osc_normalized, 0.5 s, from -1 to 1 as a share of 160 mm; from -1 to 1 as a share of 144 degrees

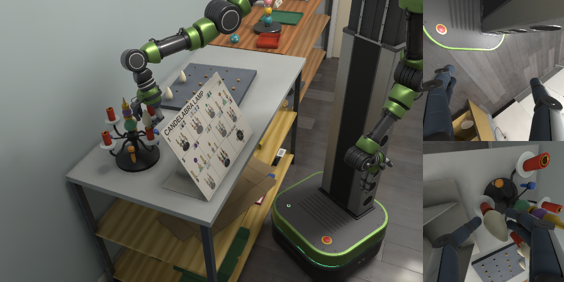R 763 -246 1015, 14 -27 -95, 45 -84 30, 41, tips 0 -30 146, 12 28 147, -12 29 146. L 20 222 665, -39 0 -92, -92 0 39, 126, tips 0 75 145, 12 -74 147, -12 -74 147. Base. Camera 1130 872 1810, -38 -68 -62, -84 53 -7

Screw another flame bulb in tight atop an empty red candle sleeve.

[-0.008, -0.013, 0.004, 0.004, -0.001, 0.416, 0.35, 0.000, 0.000, 0.000, 0.000, 0.000, 0.000, 0.000, 0.000, 0.000, 0.000, 0.000, 0.000, 0.000, 0.000, 0.000, -1.00, 0.000, 0.000, 0.000, 0.000, 0.000, 0.000, 0.000, 0.000, 0.000, 0.000, 0.000, 0.000]
